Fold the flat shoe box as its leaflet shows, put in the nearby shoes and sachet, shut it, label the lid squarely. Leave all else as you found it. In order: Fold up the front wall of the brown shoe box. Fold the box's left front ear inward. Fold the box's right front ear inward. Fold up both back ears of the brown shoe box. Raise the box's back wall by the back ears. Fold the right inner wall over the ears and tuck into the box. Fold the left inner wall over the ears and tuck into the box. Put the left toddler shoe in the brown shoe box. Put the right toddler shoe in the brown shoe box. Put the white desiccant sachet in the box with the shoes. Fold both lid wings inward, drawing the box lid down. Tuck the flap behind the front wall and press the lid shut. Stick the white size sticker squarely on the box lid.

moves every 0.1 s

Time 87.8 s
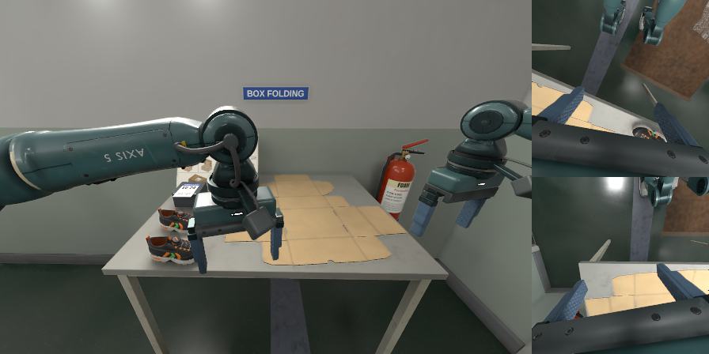C525 R590567331500600500402500478110e620509262 L489567311500600501402500478110e416523293 E487525

hold
R500498500 L500498500
R500491500e500491500 L500491500e500491500
R500482500e500482500 L500483500e500482500
R500475500e500476500 L500476500e500476500
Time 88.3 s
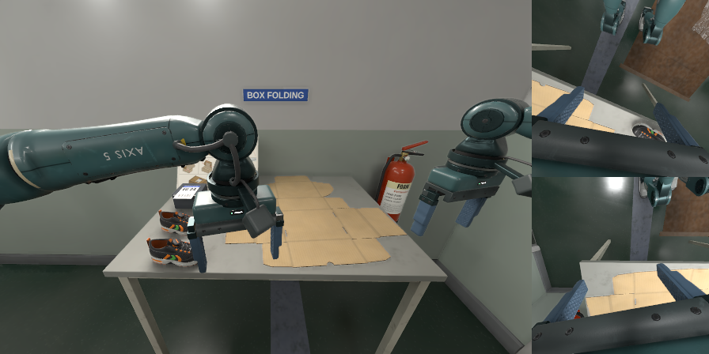C525 R590566331500600499402500478110e620507262 L488567311500600501402500478110e416521293 E487525

R500473500e499476500 L500473500e501476500
R500474500e499477500 L500474500e501476500
R500478500e500478500 L500477500e500478500
R500478500e500478500 L500478500e500478500
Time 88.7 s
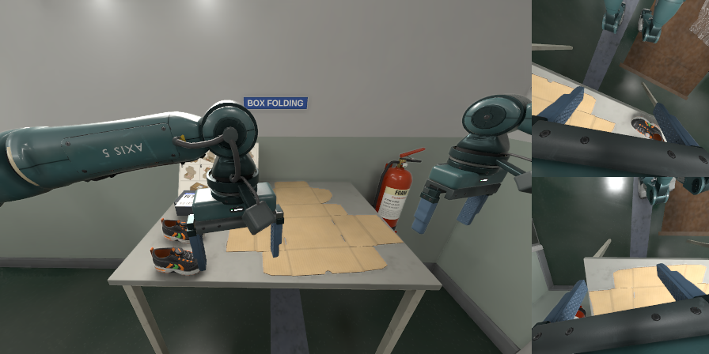C525 R590565331500600500402500478110e620508262 L489566311500600501402500478110e416522293 E487525

R500479500e500479500 L500479500e500479500
R500482500e500480500 L500482500e500480500
R500490500e501484501 L500489500e499485501
R500497500
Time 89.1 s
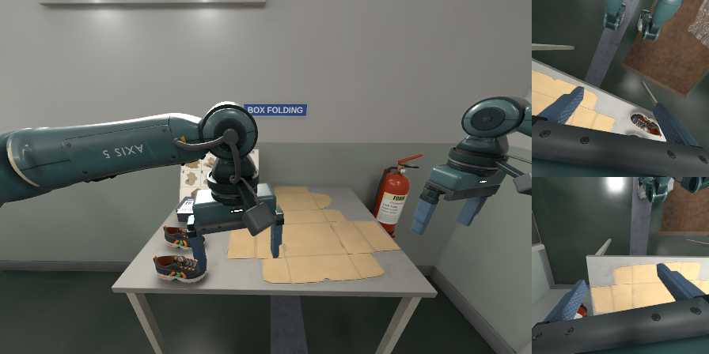C524 R590566331500600500402500478110e620508262 L489567311500600501402500478110e416522293 E487525

hold
hold
L500499500
hold
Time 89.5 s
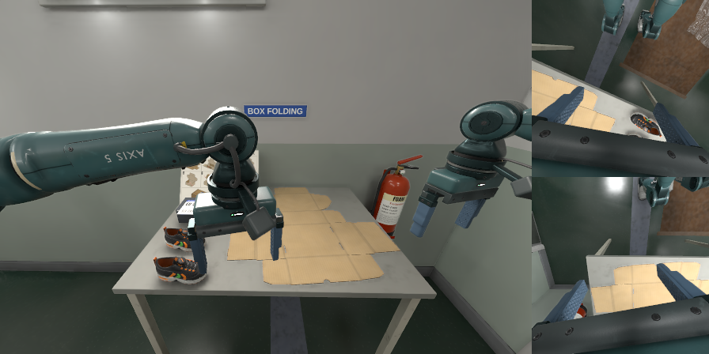C525 R590567331500600500402500478110e620509262 L488567311500600501402500478110e416523293 E487525

B501499500
B502495498
B504490496
B507485493
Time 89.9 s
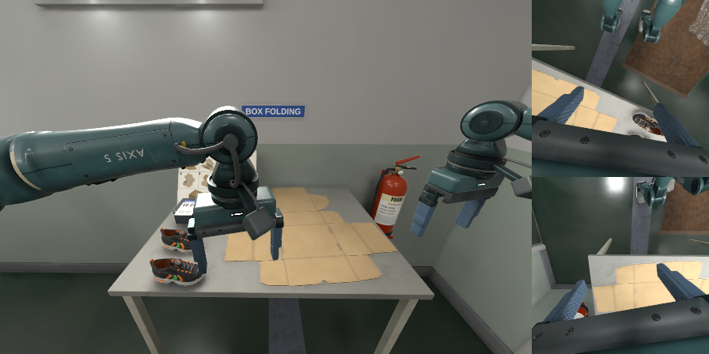C524 R590567331500600500402500478110e619509262 L489567311500600501402500478110e415523292 E487525

B510480492
B512475490
B513471488
B514468486
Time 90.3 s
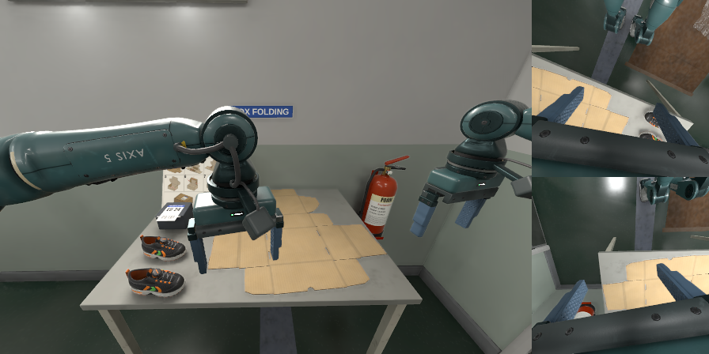C525 R590567331500600500402500478110e620509262 L489567311500600501402500478110e416523293 E487525

B516465486
B517463485
B517462484
B517461484
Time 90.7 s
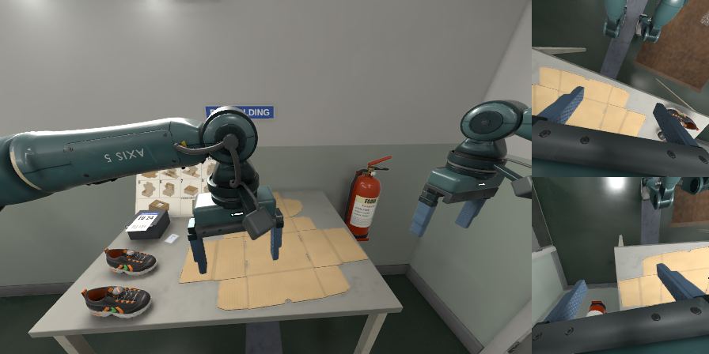C525 R590567331500600500402500478110e620509262 L489567311500600501402500478110e416523293 E487525

B518461484
B517462485
B516464485
B515467487
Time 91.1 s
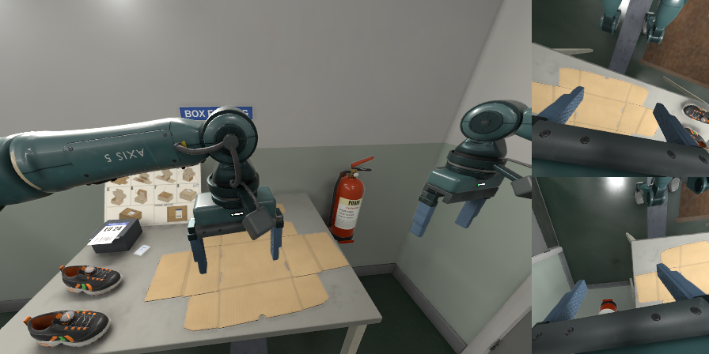C525 R590567331500600500402500478110e618509262 L488567311500600501402500478110e414523291 E487525

B514470487
B512474489
B510479491
B508483493
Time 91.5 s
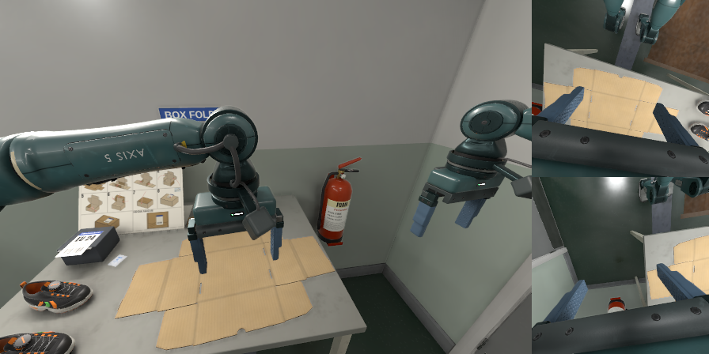C525 R590567331500600500402500478110e620509262 L488567311500600501402500478110e416523293 E487525

B506488495
B503493497
hold
hold
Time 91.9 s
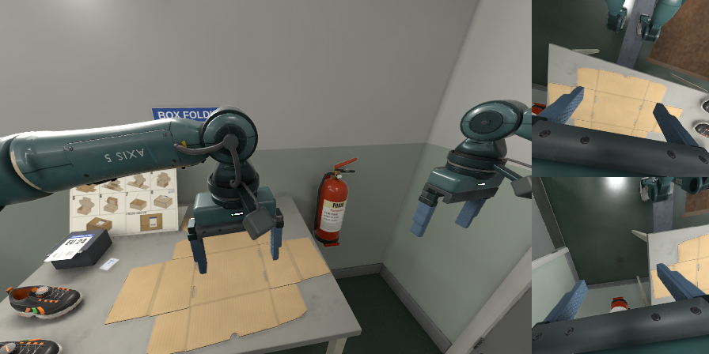C525 R590567331500600500402500478110e620509262 L488567311500600501402500478110e416523293 E487525

hold
hold
hold
E507505
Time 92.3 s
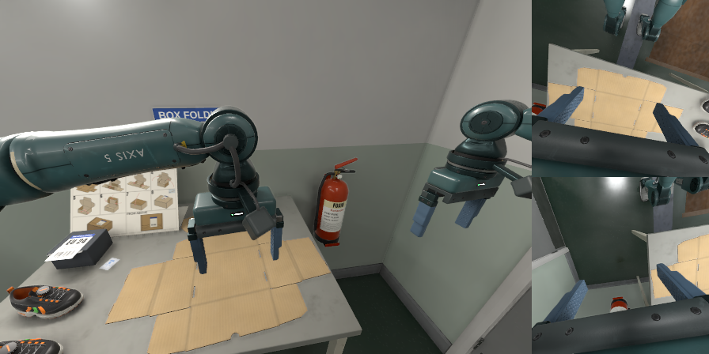C525 R590567331500600500402500478110e620509262 L489567311500600501402500478110e416523293 E487525

E529522
E557544
E578560
E578561
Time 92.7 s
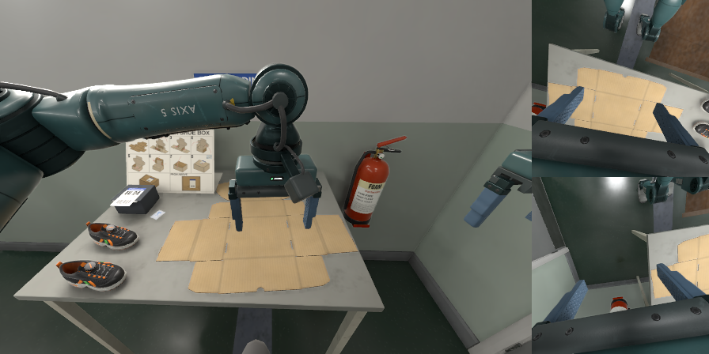C534 R610564309500600500400500500110e624506235 L506564312500600501400500501110e432520311 E500535

E556543
hold
hold
hold
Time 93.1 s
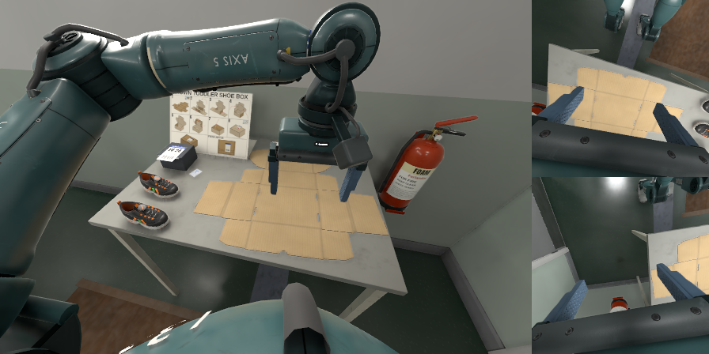C541 R620562293500600500401500515110e623504218 L518562311500600501401500515110e444518320 E509541

hold
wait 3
L501500499
L502501497498499499500
L505503494497497497500
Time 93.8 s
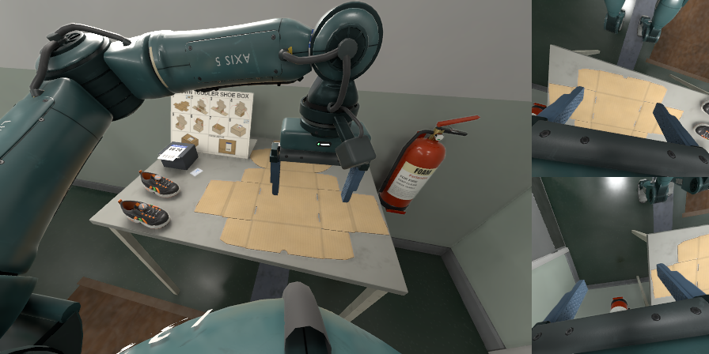C541 R620562293500600500401500515110e623504218 L519562311500600500401500515110e444518321 E509541

L508505490495495495500e499503501
L511506486492493494500e499503501
L513506482490492493500e499506502
L516506479488490492500e499508502
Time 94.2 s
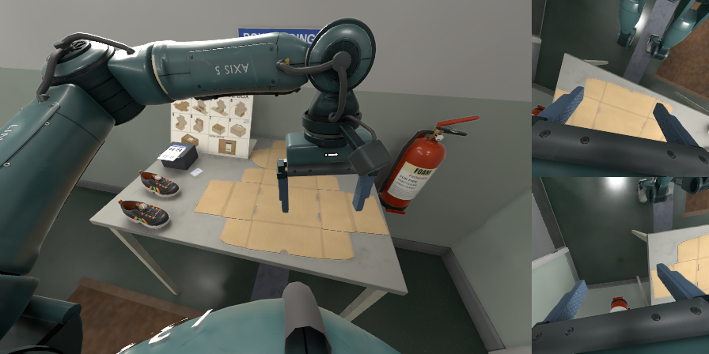C541 R620562293500600500401500515110e623504218 L524565304511599488401511503110e444520321 E509541

L519505476485488491500e499508502
L521503472482485491500e498511503
L522500469479483491500e499512503
L524497467476481492500e499513503
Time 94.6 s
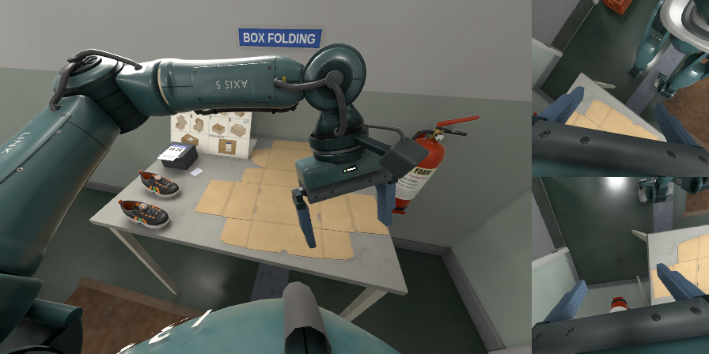C541 R620562293500600500401500515110e623503218 L533566292528590467405521477110e443524322 E509541

L525493467473479492500e497515503
L526489467470477493500e496515503
L526484469466476495500e496517503
L526479472463475497500e496519503
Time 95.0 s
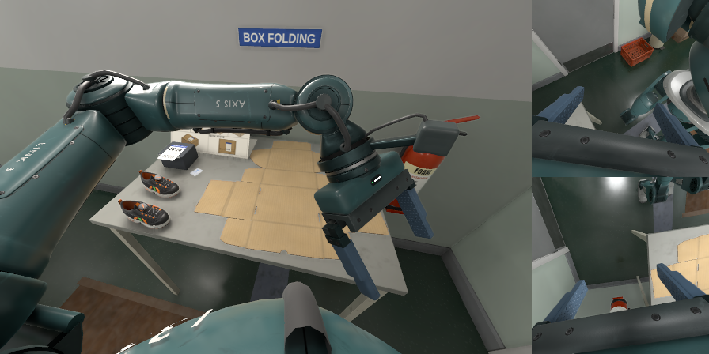C541 R620561293500600500401500515110e623504218 L542562280547570446418512444110e442530323 E509541

L526476477460474499500e497519502
L525472483456473502500e496520502
L524471492453473504500e495522502
L524470500450473505500e496522502
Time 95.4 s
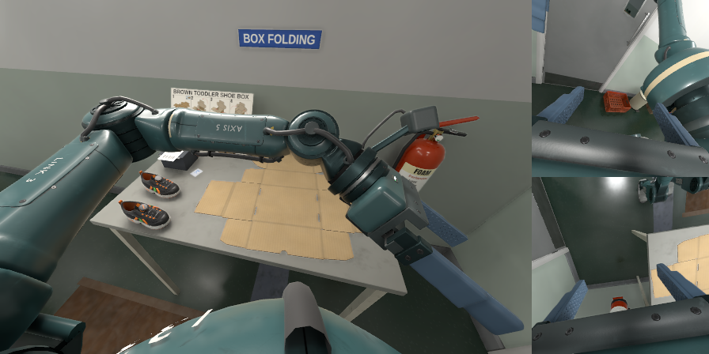C541 R620563293500600500401500515110e623504218 L554550273572529437450459424110e441539324 E509541

L522474509449474507500
L519478518446474508500
L517483527444474509500
L513492534442475509500
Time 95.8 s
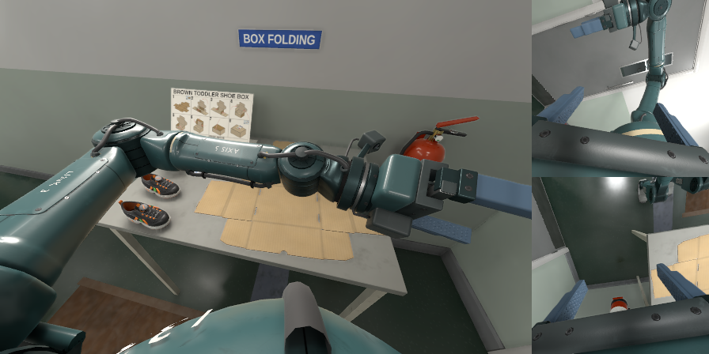C541 R620563293500600500401500515110e623504218 L561542279589500455478412457110e439547324 E509541

L510501540442475510500
L505512543443476510500e496522497
L500523543443476509500e496520497
L495533543443474508500e497521496
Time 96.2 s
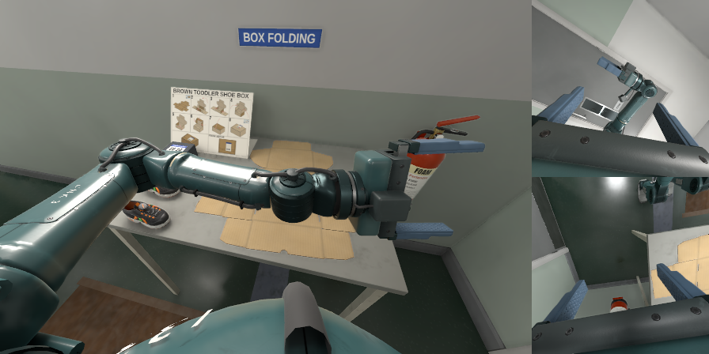C541 R620561293500600500401500515110e623504218 L563547298600493500493410543110e437555323 E509541

L489541540445474508500e496520495
L483550535447473509500e495520495
L477556529450472509500e496519495
L471559521453472508500e496518494
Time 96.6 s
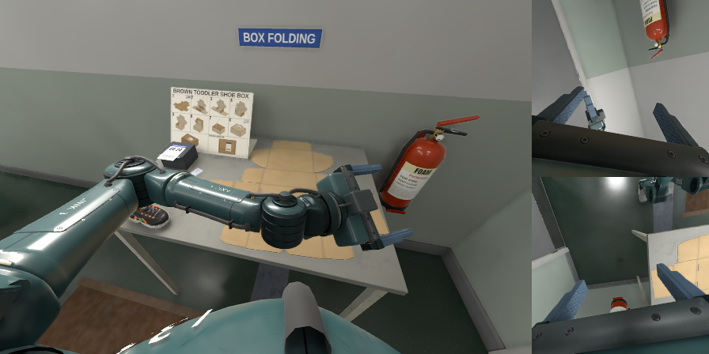C541 R620561293500600500401500515110e623503218 L555568312592519535474460588110e435564321 E509541

L467559513457471508500e495516495
L463558507461471509500e497516494
L459556501465471510500e497515494
L456552496469472510500e496515493
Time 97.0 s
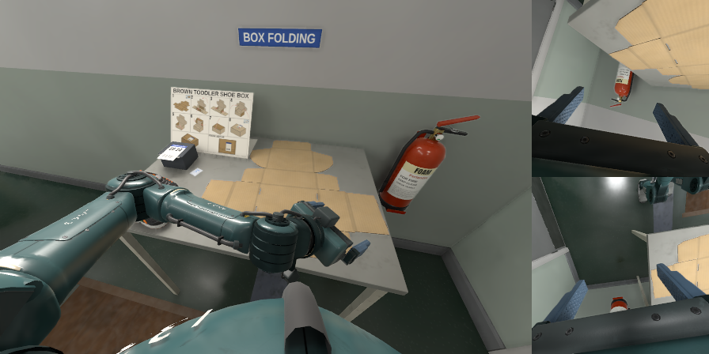C541 R620561293500600500401500515110e623504218 L539591314569553549440503580110e433571318 E509541

L456546492473473511500e497513494
L455542488477474511500e498512494
L457535486481476511500e499511494
L459529485484478511500e499510494
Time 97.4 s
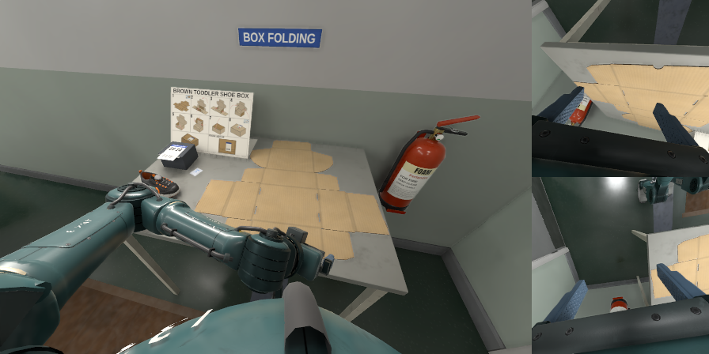C541 R620561293500600500401500515110e623504218 L521608309541577549415513550110e431576315 E509541

L461523485487480511500e499509495
L465518486490482510500e499508496
L469514487492485509500e499507496
L473511489494487508500e499506496
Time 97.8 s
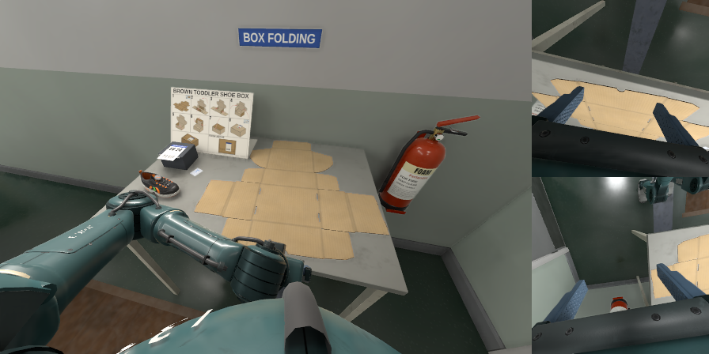C541 R620562293500600500401500515110e623504218 L506615303518588545404507526110e431580313 E509541

L477508490495489507500e499506496
L482506493496492505500e499504497
L487504495498494504500e499503498
L492502497499496503500e501502499
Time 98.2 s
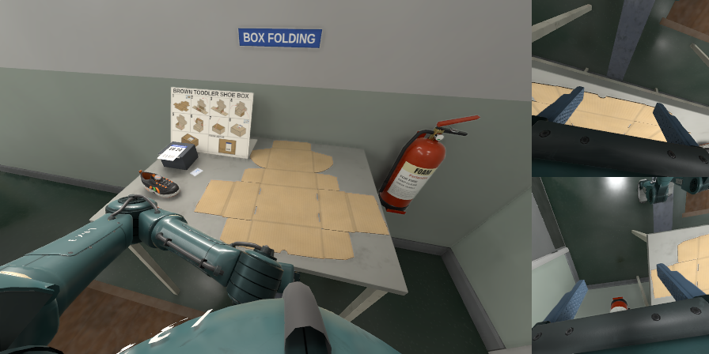C541 R620562293500600500401500515110e623504218 L499617301507590542401501515110e430582312 E509541

hold
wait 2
L500500500
R501501500
R503502501501502501500
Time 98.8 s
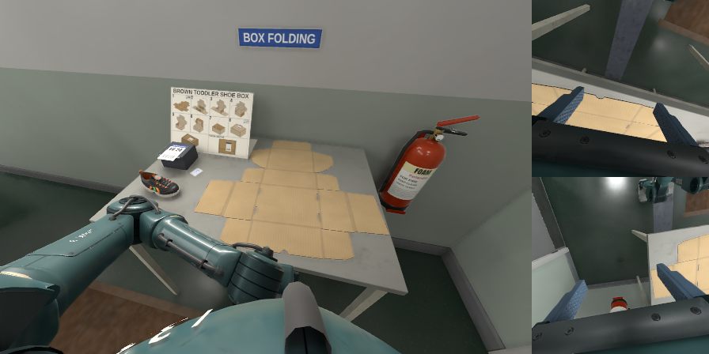C541 R620562293500600500401500515110e623504218 L499618300506591542401500514110e430582312 E509541

R506504502502503502500
R510507503503504503500e508516497
R512510505504505504500e510522497
R514514506504507505500e511525498
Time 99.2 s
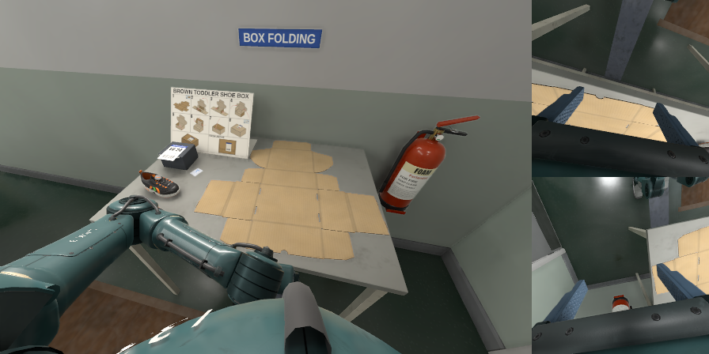C541 R624564294496600504402495521110e626509217 L499618300506591542401500514110e430582312 E509541

R515517507504508506500e511527499
R515521509504508507500e512532500
R514526511504508507500e512536503
R513531514504509507500e511539506
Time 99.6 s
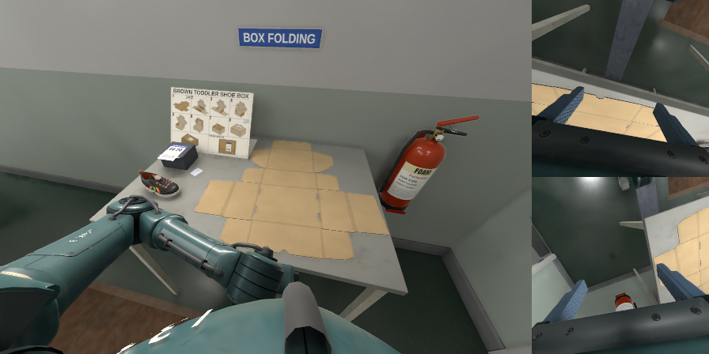C541 R630573298487599510406484531110e630522217 L499618300506591542401500514110e430582312 E509541

R510535517503509508500e509541508
R506539520502508509500e508545514
R500542524502507509500e505547519
R493544529501506508500e503546524
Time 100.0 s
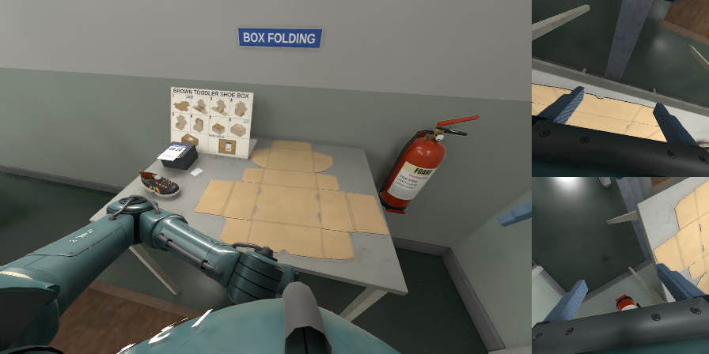C541 R632589306476596516413471541110e634541223 L499617300506591542401500514110e430582312 E509541

R486547532500505508500e499544531
R479545538499503507500e495542537
R471546540498502506500e491540541
R463542544498500504500e486537545
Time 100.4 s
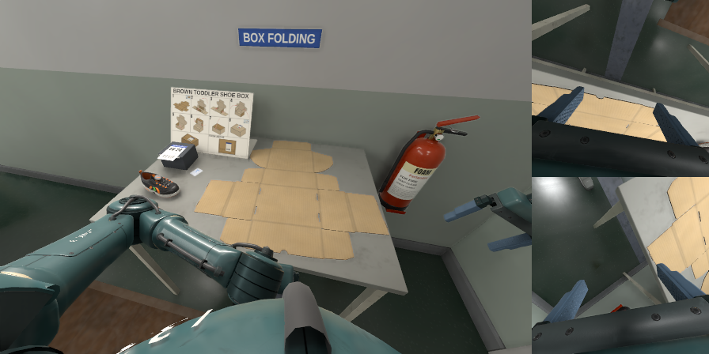C541 R623608321467593516419463546110e632559238 L499617300506591542401500514110e430582312 E509541

R457537545497498503500e481533548
R451532546497497501500e477527551
R448526545498496499500e475519551
R444520544499494497500e471514551
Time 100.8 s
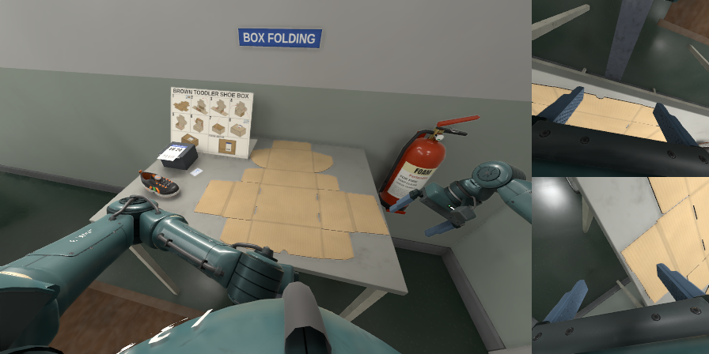C541 R604622340464593510418464544110e623570259 L499618300506591542401500514110e430582312 E509541

R443515543499493495500e468508550
R443509541500492493500e466501549
R446503538501492492500e465497544
R448498534502493491500e464494541
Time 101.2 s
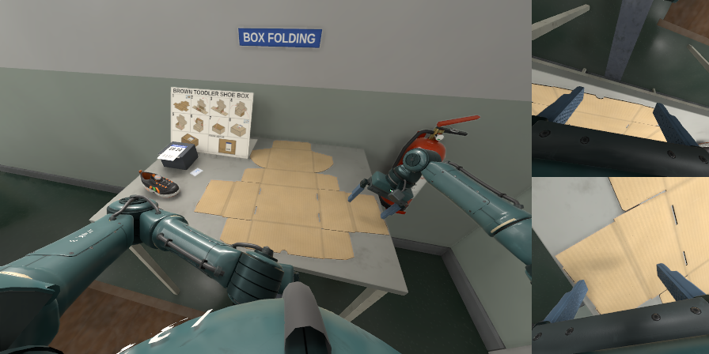C541 R583626355471595506411470536110e608572279 L499617300506591542401500514110e430582312 E509541

R451495531503493490500e464492536
R455492529503493489500e464488532
R458490526504493489500e465487529
R463488522505494490500e469487523
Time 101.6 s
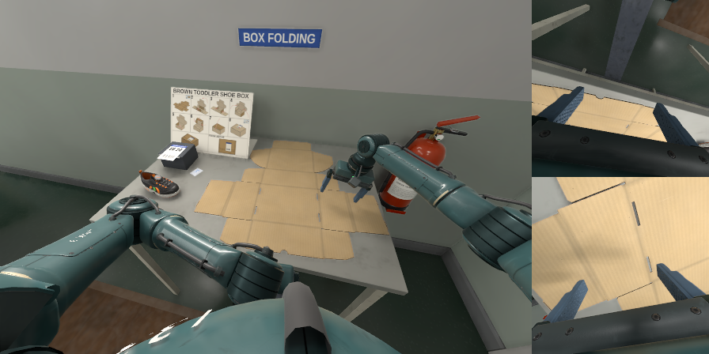C541 R561623369486599508404485524110e593567294 L499618300506591542401500514110e430582312 E509541

R468487519505495491500e472487519
R472487517505496492500e474487517
R477488514504497493500
R482489511503497494500
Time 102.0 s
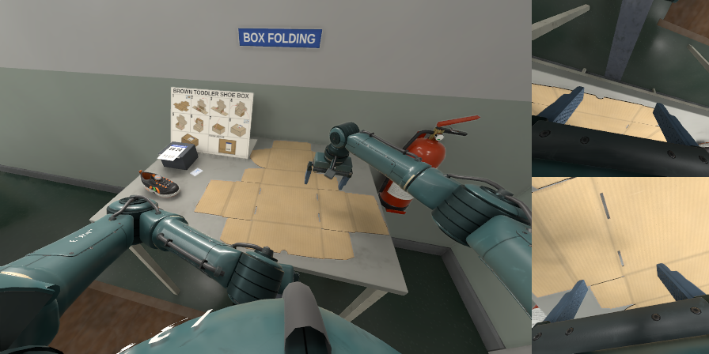C541 R549618376498599514402495517110e582562300 L499618300506591542401500514110e430582312 E509541

R487491508503497495500
R491495505502498497500
R496497503
R498499501501500499500
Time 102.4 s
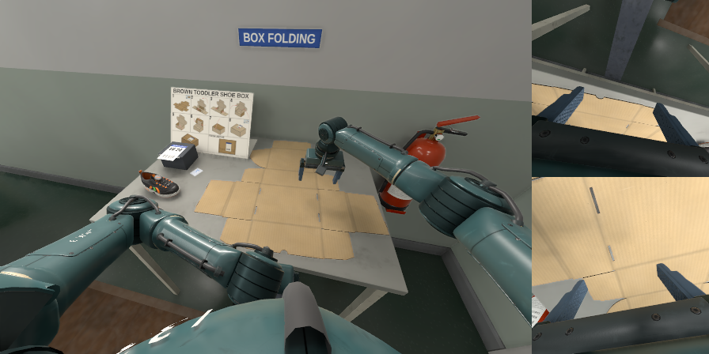C541 R545615379502599517401500514110e577560302 L499618300506591542401500514110e430582312 E509541

hold
hold
hold
R500517500499500501460 L500517500500500500460e497495502
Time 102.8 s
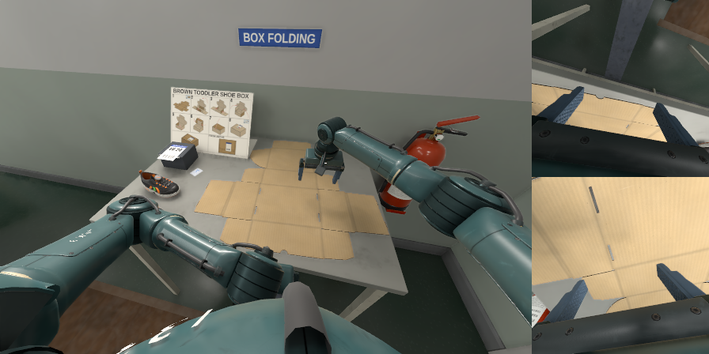C541 R544615379503598517401500514110e577560302 L499618300506591542401500514110e430582312 E509541

R500531500499501501460 L500531500500501500460e495496501
R501527499500501500460 L499526500500501500460e495499500
R501510500500500500460 L499510500500500500460
R500500500500500500462 L500501500500500500460
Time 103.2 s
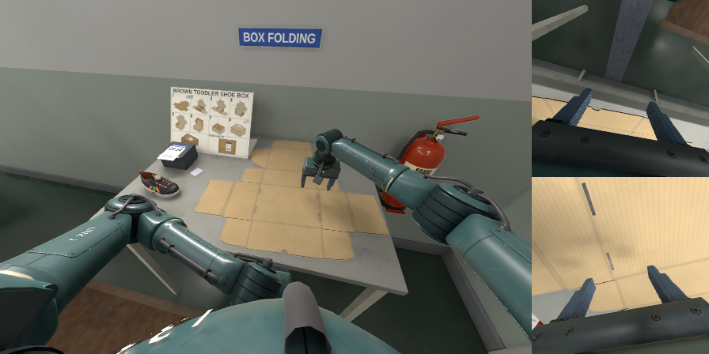C541 R544624378502599517401500515083e576564301 L499626300506591542401500515087e429581312 E509541

L500500500500500500468
R500500500
hold
hold
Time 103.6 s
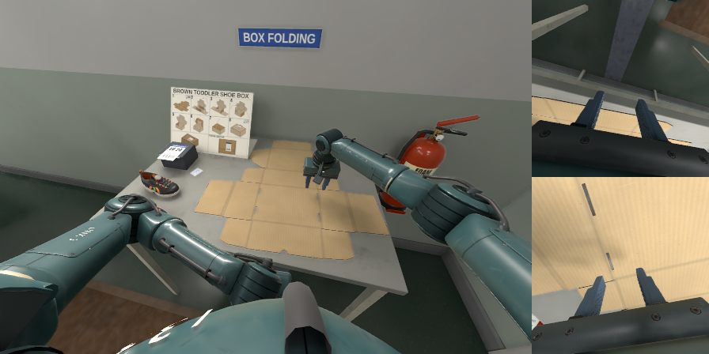C541 R544624379502599517401500515050e576564302 L499626300506590542401500515051e429581312 E509541

hold
R498513500500499500500
R497525500
R497525500500499500500
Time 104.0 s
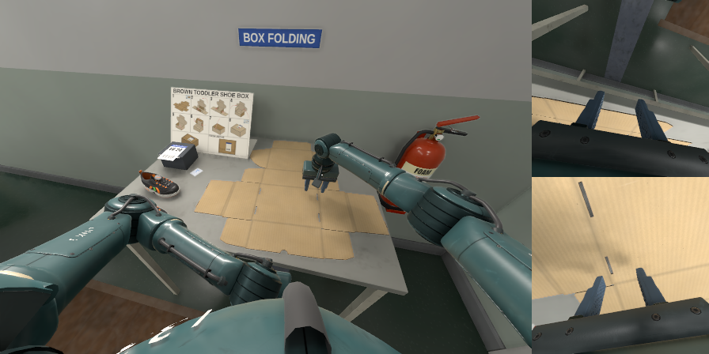C541 R544627379502599516401500514050e574566302 L499626300506590542401500515050e429581312 E509541

R498515501
R500511500
R500509499
R499505492
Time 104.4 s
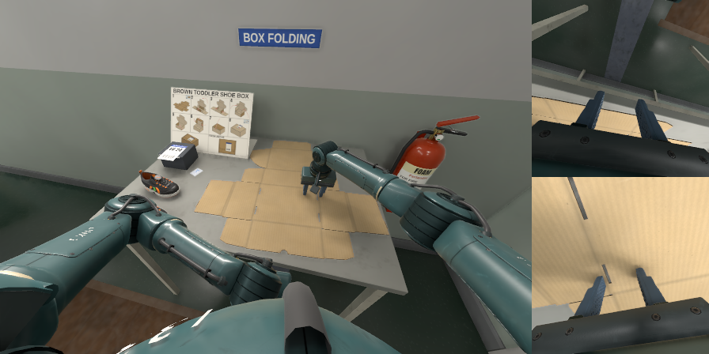C541 R543634379502599517401500514050e572568301 L499626300506590542401500515050e429581312 E509541

R499505484 L501500500
R500506479e524505491
R499506478
R499505478
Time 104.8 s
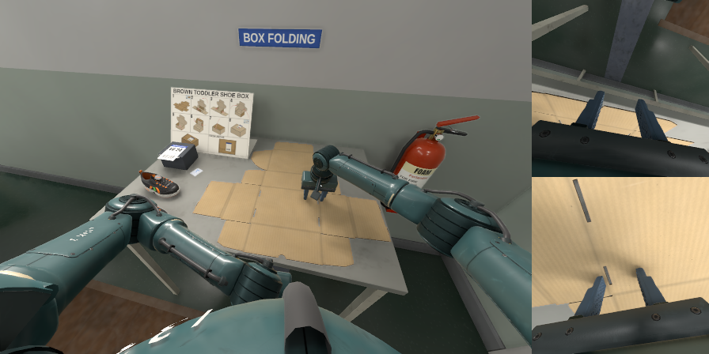C541 R543634372503598518401500514050e580569299 L499626300506590542401500515050e429581312 E509541

R499505479
R500505486
hold
hold
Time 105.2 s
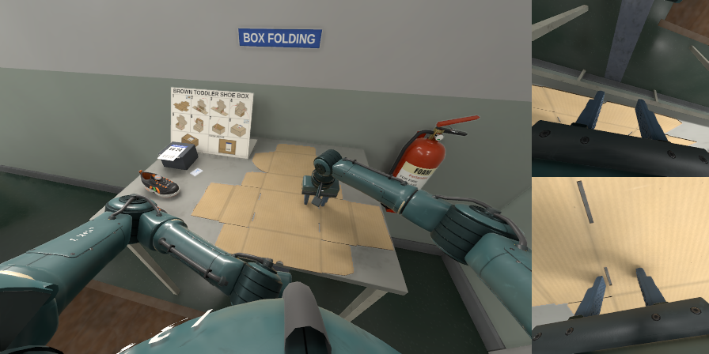C541 R543634367502598518401500514050e585571296 L499626300506590542401500515050e429581312 E509541

R500505498
R500505497
R499506492
R499507487
R500507488
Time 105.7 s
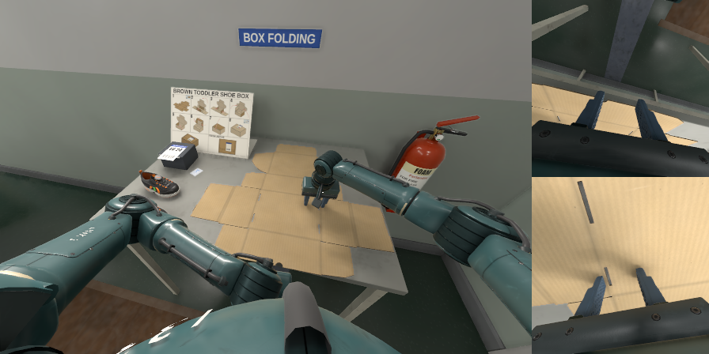C541 R542634365502598518401500514050e586571296 L499626300506590542401500515050e429581312 E509541

hold
hold
hold
R501509498 L492514508502503499500
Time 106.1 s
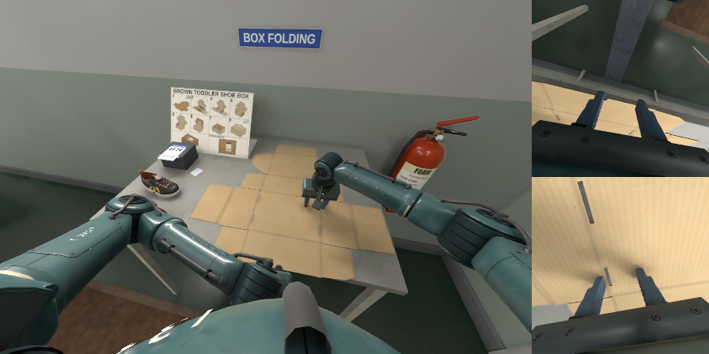C541 R542634364502598518401500514050e587571295 L499626300506590542401500515050e429581312 E509541

R501512498 L486528515505505499500
L488533515506504499500
L497528513505502499500
L502516516e498499500
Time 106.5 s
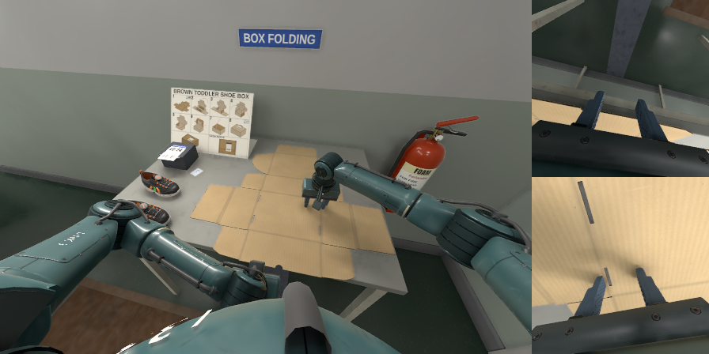C541 R542634364502598518401500514050e587572295 L495638306510587548402500520050e421583309 E509541

L504503519e500492505
L503490515
L503480509
L502471509
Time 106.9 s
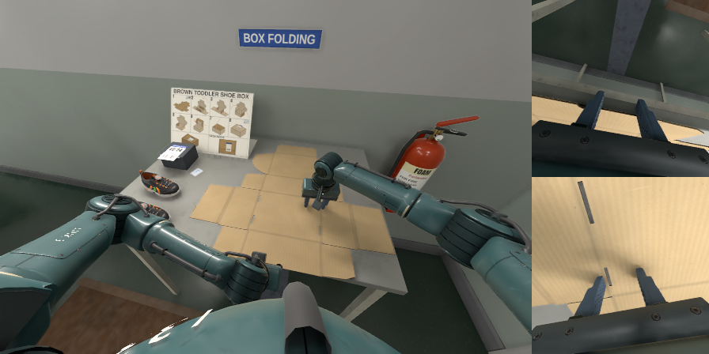C541 R542634365502598518401500514050e587572295 L496635311510587548402500520050e421579312 E509541

L504465515
L506461524499500500500e500476512
R500512497 L508460533497499500500e499472513
L509466541496499500500e499473511
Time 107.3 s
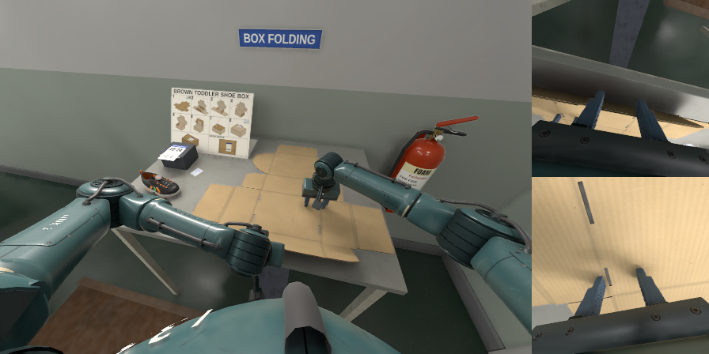C541 R543634365502598518401500514050e587572296 L498620318510588546402500520050e421571316 E509541

L509476546496499500500e500478508
L509488548496500501500
L509497549496500501500
L509508544495499501500
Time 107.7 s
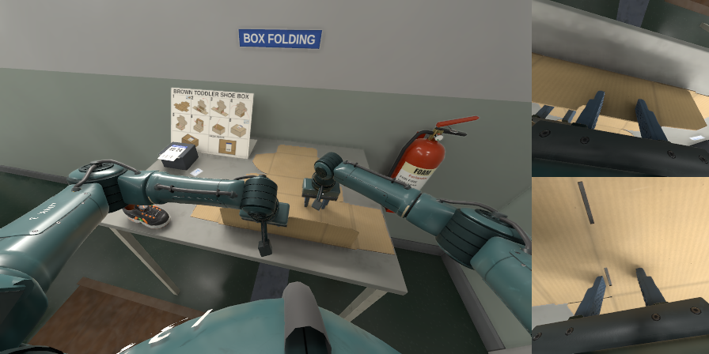C541 R543634365503598518401500514050e587572295 L502614337508591540402500521050e422564318 E509541

L508515540496499500500
L506520532498500500500
L504520523
L502520513
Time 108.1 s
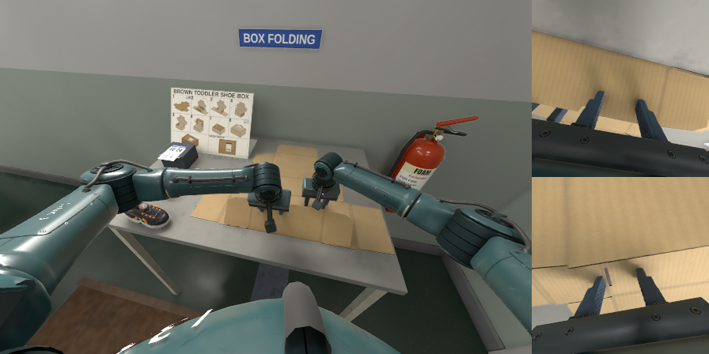C541 R543634365503598518401500514050e587572295 L504620349508593536402500520050e425566319 E509541

L501520507
L500522503e503506499
L499524500
L499525498
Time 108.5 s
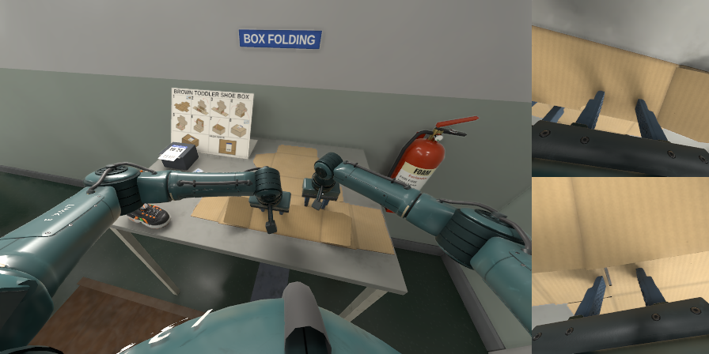C541 R543634365503598519401500514050e587572296 L505624352509592539402500520050e426567319 E509541

L499526497
hold
L498519494
hold
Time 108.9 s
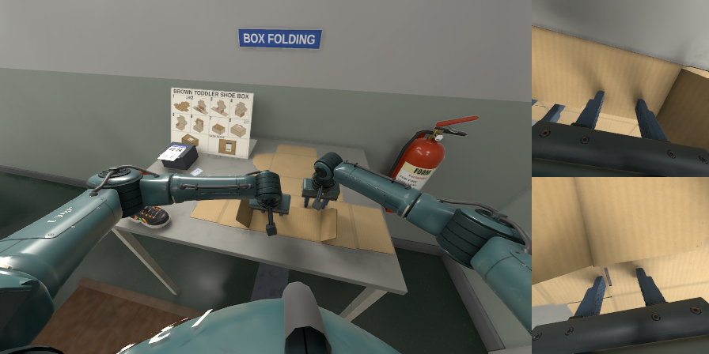C541 R542634365502598518401500514050e587572296 L505627353508591540402500520050e427568319 E509541

hold
L498516493
hold
L498516493
